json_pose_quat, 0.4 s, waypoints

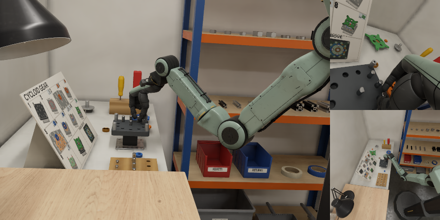R 628 393 106, 5 0 -100, 92 40 5, 5, tips 20 41 146, 21 78 150, 8 52 85, -13 49 78. Base. Camera -630 715 487, 91 -31 -26, -31 -95 7
{"arm": {"position": [0.628, 0.393, 0.106], "rotation": [0.021, 0.549, 0.836, 0.015], "gripper": 0.005, "thumb": [0.020, 0.041, 0.146], "index": [0.021, 0.078, 0.150], "middle": [0.008, 0.052, 0.085], "ring": [-0.013, 0.049, 0.078]}, "base": [0.000, 0.000, 0.000]}

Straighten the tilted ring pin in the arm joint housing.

{"arm": {"position": [0.607, 0.400, 0.133], "rotation": [0.021, 0.539, 0.842, 0.015], "gripper": 0.024, "thumb": [0.020, 0.022, 0.150], "middle": [0.008, 0.052, 0.089], "ring": [-0.013, 0.049, 0.079]}}
